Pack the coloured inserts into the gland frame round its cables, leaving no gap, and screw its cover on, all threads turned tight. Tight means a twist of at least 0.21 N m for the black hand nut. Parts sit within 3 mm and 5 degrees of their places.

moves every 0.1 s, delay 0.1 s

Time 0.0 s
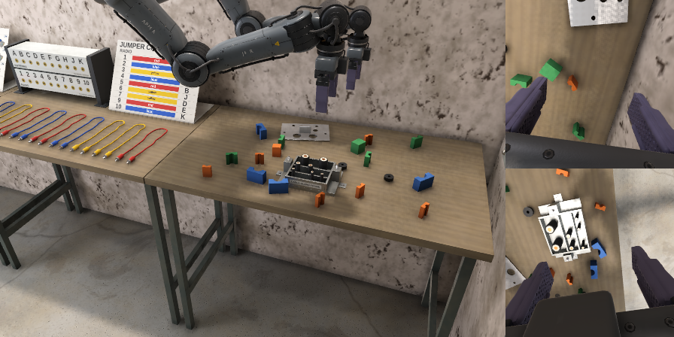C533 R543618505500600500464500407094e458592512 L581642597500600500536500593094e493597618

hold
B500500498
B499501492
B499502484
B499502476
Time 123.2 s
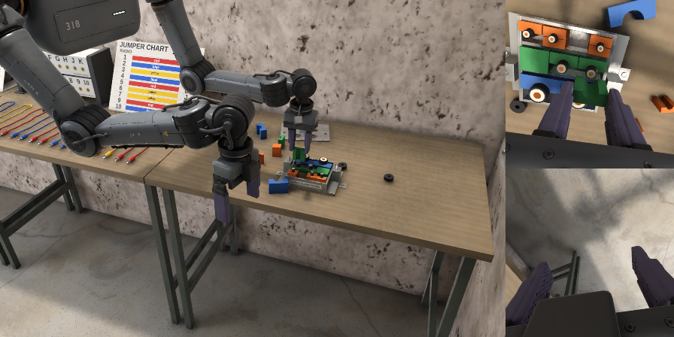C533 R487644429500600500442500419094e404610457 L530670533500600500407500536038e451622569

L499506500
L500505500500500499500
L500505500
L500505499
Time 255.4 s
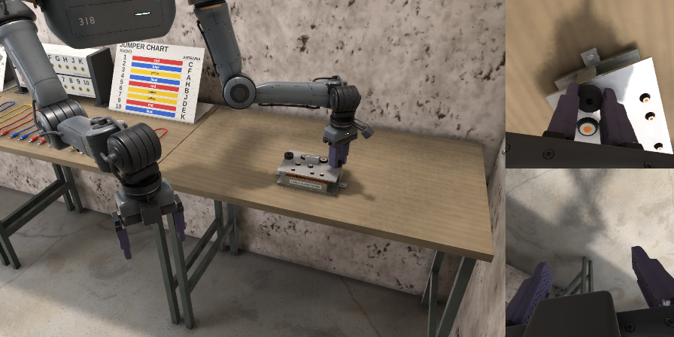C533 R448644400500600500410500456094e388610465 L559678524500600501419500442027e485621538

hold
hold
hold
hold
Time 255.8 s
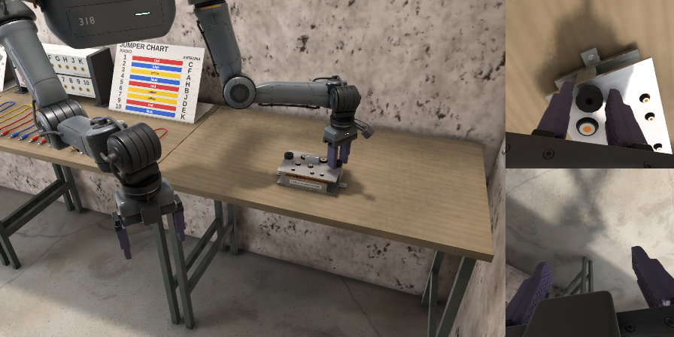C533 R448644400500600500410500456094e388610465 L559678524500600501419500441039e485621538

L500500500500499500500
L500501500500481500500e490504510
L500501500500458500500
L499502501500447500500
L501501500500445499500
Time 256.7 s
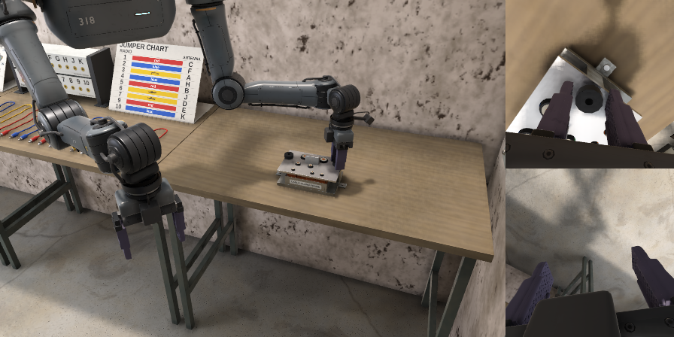C533 R447644400500600500410500456094e388610465 L559679524499600500521500402039e477624545

L500500500500446500500
L500500500500446500500
L500500500500445500500
L500501500501445500500
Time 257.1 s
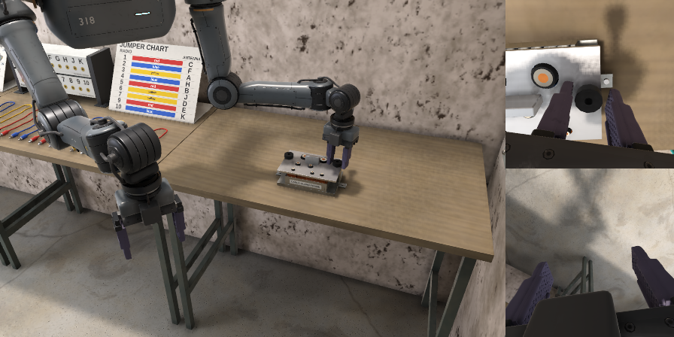C533 R447644400500600500410500456094e388610465 L559679524499600499587500451039e474625547

L500500500501446500500
L500499500500446499500
L500500500500445500500
L500501500500445500500
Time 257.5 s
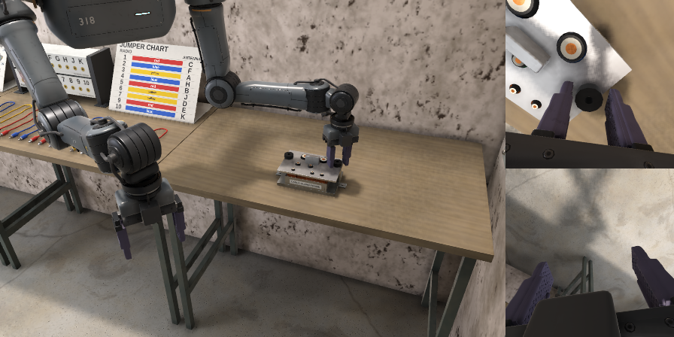C533 R448644400500600500410500456094e388610465 L559679524500600500594500533039e472625550

L501500500500446500500
L500500501500446500500
L500500501500445500500
L500500500500445500500
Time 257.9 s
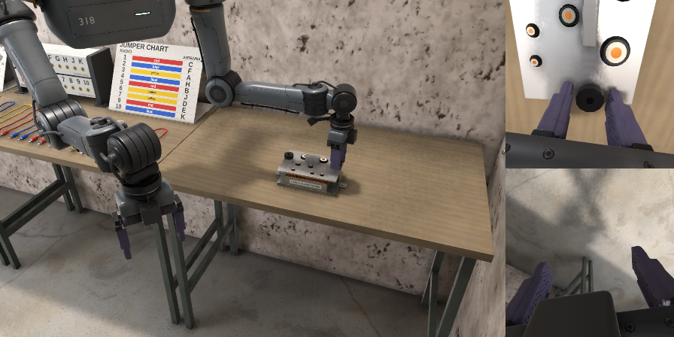C533 R447644400500600500410500456094e388610465 L559679525500600500538500593039e473625552

L500500499500446500500
L500500500500446500500
L500500501500445500500
L500500500500445500500
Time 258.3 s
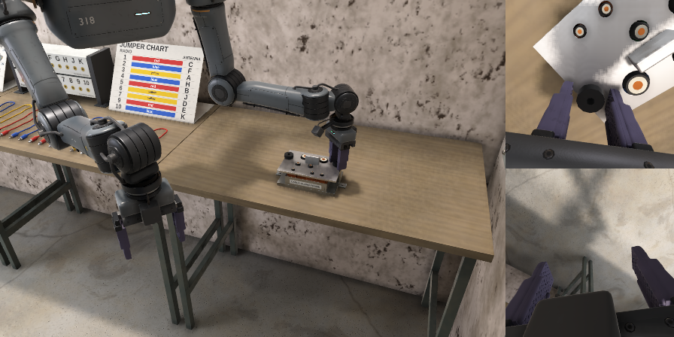C533 R447644400500600500410500456094e388610465 L559679525501600500456500590039e476625554

L500500500500446500500
L500500500500447500500
L500500500500464500500
L500500500500487500500
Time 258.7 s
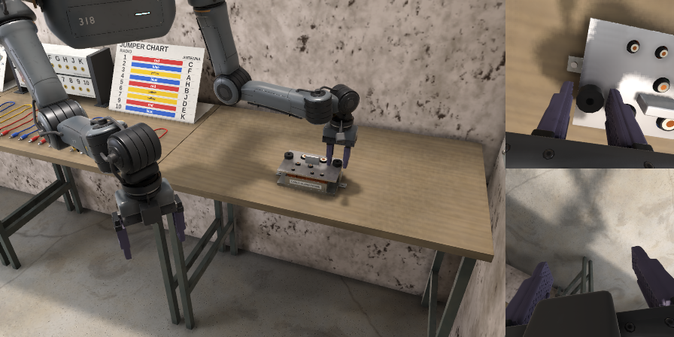C533 R447644400500600500410500456094e388610465 L559679525501600500404500527039e480624554

hold
hold
L500500500500500500461
hold
hold
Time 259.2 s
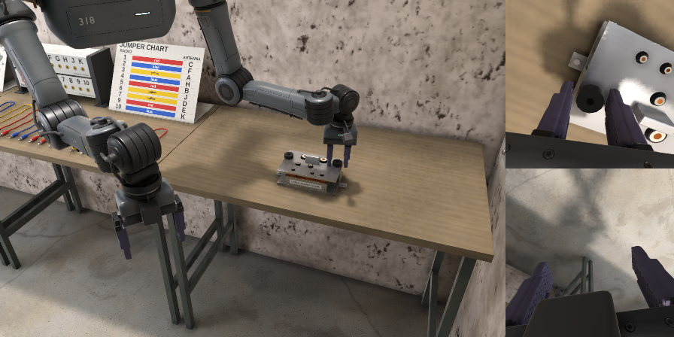C533 R448644400500600500410500456094e388610465 L559679525501600500401500515039e481624554

hold
hold
hold
L500500500500502500500
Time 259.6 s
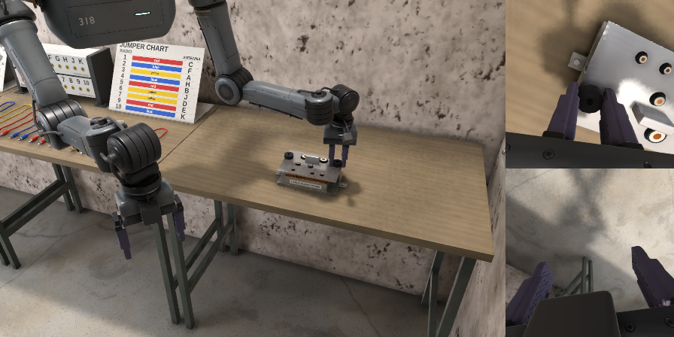C533 R447644400500600500410500456094e388610465 L559679525500600500401500515027e481624554

L500500500500519500500
L500500500500541500500
L500500500500553500500
L500500500500555500500
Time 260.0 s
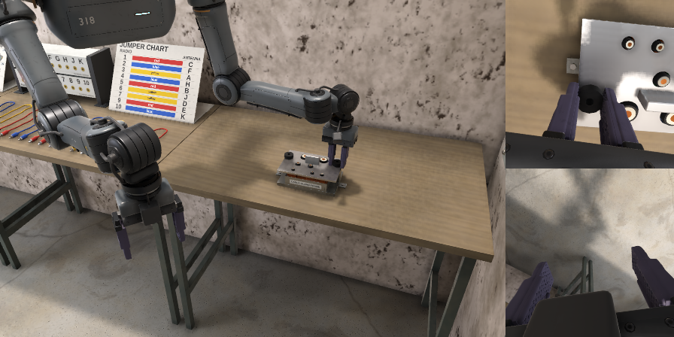C533 R447644400500600500410500456094e388610465 L559679525500600500416500554027e479624554

L500500500500555500500
L500500500500555500500
L500500500501555500500
L500500500500554500500
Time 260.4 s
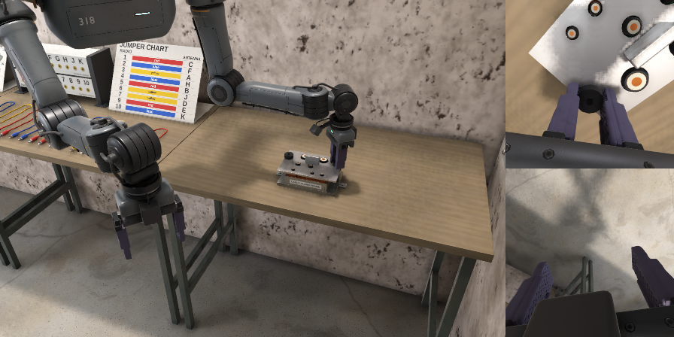C533 R448644400500600500410500456094e388610465 L559679525500600500485500599027e474625553

L500500500500554500500
L500500500500555500500
L500500500500555500500
L500500500500555500500
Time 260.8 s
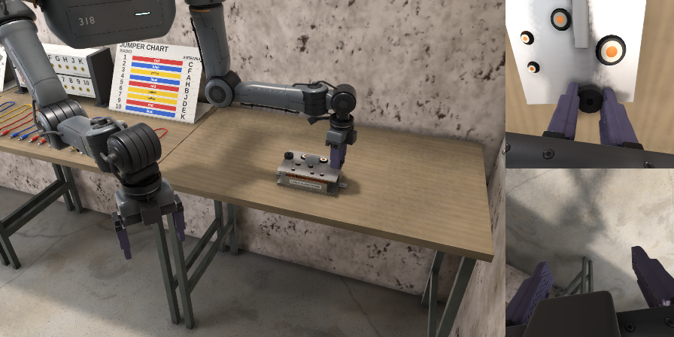C533 R447644400500600500410500456094e388610465 L559679525500600499564500577027e472625552

L500500500500555500500
L500500500500555500500
L500500500500555500500
L500500500500555500500
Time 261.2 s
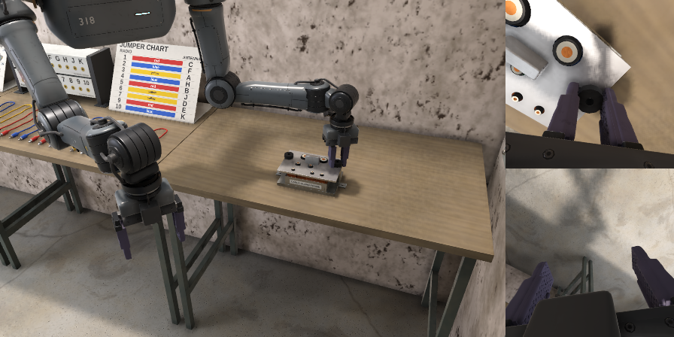C533 R447644400500600500410500456094e388610465 L559679525500600500600500503027e472625549

L500500500500555500500
L500500500500555500500
L500500500500554500500
L500500500500554500500
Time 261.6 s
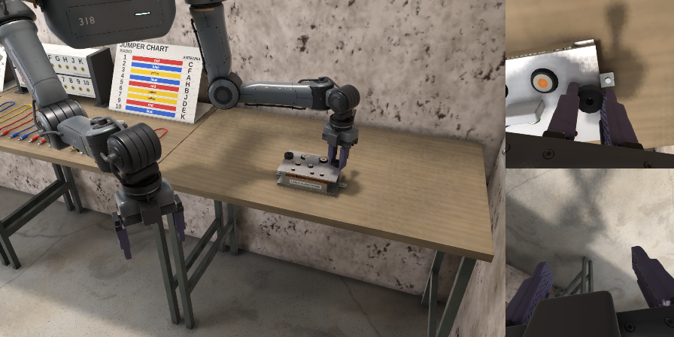C533 R448644400500600500410500456094e388610465 L559679525499600500568500427027e474625547

L501500500500555500500e506499496
L501500500500555500500
L501500500500555500500
L500500500500555500500
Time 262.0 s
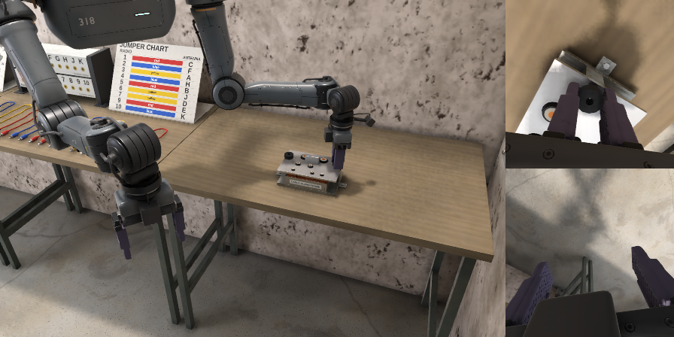C533 R447644400500600500410500456094e388610465 L559679525500600500490500400027e477624545

L500500500500554500500
L501500500500553500500e508497497
L501500500500536500500
L501500500500514500500
